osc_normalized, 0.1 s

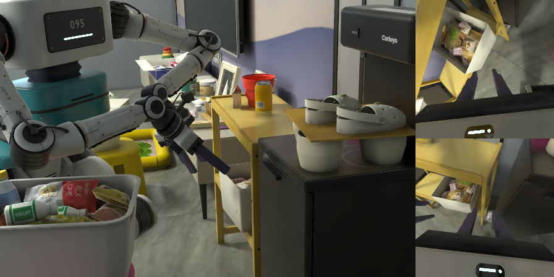R 468 146 569, 39 60 -70, 81 -58 -5, 44. L 298 286 500, 28 36 -89, -5 -92 -39, 44. Camera 1190 -1007 1071, -52 80 -30, 84 54 -5

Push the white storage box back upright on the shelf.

[0.000, 0.000, 0.000, 0.000, 0.000, 0.000, 0.32, -0.003, -0.001, 0.004, 0.000, 0.000, 0.000, 0.32]
